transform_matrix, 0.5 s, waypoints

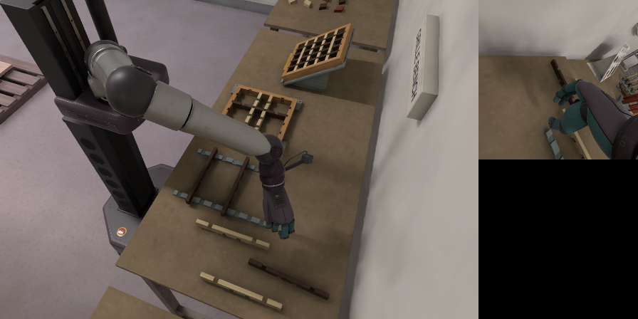R 653 -168 869, 0 0 -100, 59 -81 0, 32, tips 15 23 124, 24 70 126, 6 70 125, -10 40 66, -21 39 59. Base. Camera 680 -572 1697, -21 56 -80, 93 36 0
matrix: 0.810 0.587 0.004 0.653 0.587 -0.810 0.001 -0.168 0.004 0.002 -1.000 0.869; gripper: 0.032; thumb: 0.015 0.023 0.124; index: 0.024 0.070 0.126; middle: 0.006 0.070 0.125; ring: -0.010 0.040 0.066; little: -0.021 0.039 0.059
base: 0.000 0.000 0.000

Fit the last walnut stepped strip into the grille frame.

matrix: 0.998 -0.065 0.002 0.715 -0.065 -0.998 -0.004 -0.293 0.003 0.004 -1.000 0.854; index: 0.024 0.071 0.126; little: -0.021 0.038 0.059
